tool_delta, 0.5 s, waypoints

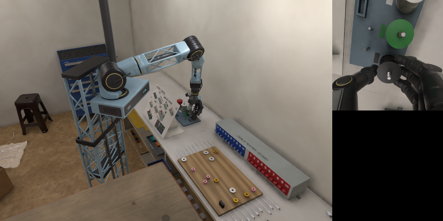R 208 1075 1664, -1 100 0, 79 0 62, 43, tips 0 -31 175, 30 25 177, 0 35 179, -30 25 176. Base. Camera 1156, -1 53 85, 100 2 0

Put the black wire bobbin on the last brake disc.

R500500511500500499485t500502499i500501500m500496499r500501500 B500500500
